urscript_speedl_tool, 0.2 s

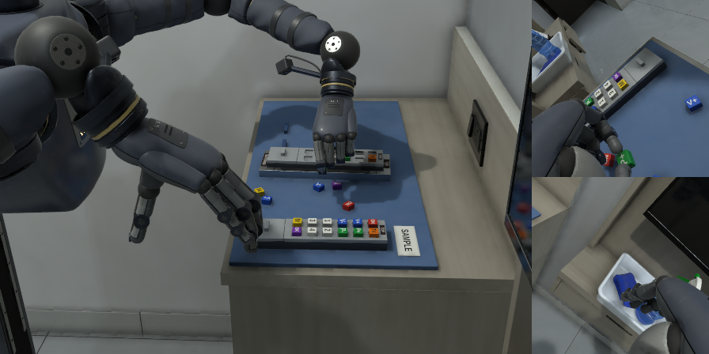R -87 383 612, 0 100 0, 100 0 0, 96, tips 15 -12 123, 21 106 124, 4 106 125, -13 107 122, -28 104 102. L 91 581 1124, 0 100 -4, 18 4 98, 5, tips 18 -32 107, 18 -60 108, 7 -44 67, -9 -40 60, -21 -40 54. Base. Camera 643, -1 47 89, 100 3 0

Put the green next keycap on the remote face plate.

speedl(in_tool([0.000, 0.000, 0.000, 0.00, 0.00, 0.00]), a=5) # right
rq_move(0) # right
set_thumb([0.000, 0.000, 0.000]) # right
set_index([0.000, 0.000, 0.000]) # right
set_middle([0.000, 0.000, 0.000]) # right
set_ring([0.000, 0.000, 0.000]) # right
set_little([0.000, 0.000, 0.000]) # right
speedl(in_tool([-0.113, 0.185, -0.010, 0.00, -0.01, -0.11]), a=5) # left
rq_move(255) # left
set_thumb([0.000, 0.000, 0.000]) # left
set_index([0.000, 0.000, 0.000]) # left
set_middle([0.000, 0.000, -0.007]) # left
set_ring([0.000, -0.002, -0.005]) # left
set_little([-0.005, -0.001, -0.005]) # left
set_base([0.000, 0.000, 0.00])
